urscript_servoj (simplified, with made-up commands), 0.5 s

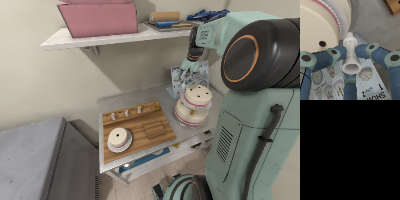R joints 25 12 85 3 68 -43, 466 -214 322, 12 -7 -99, 95 30 9, 15, tips 0 -14 146, 14 8 146, -14 8 146. Torso joints 280. Base. Head -21 45. Camera 48 181 683, 66 -25 -71, -36 -93 0
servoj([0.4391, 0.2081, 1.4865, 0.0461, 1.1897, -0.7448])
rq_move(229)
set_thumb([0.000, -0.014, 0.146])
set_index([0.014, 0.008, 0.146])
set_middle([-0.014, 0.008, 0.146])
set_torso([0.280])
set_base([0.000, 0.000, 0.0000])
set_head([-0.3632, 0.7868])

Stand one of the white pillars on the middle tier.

servoj([0.6387, 0.3437, 1.2667, 0.0838, 1.2908, -0.8993])
rq_move(254)
set_thumb([0.000, -0.004, 0.142])
set_index([0.002, 0.002, 0.140])
set_middle([-0.002, 0.001, 0.140])
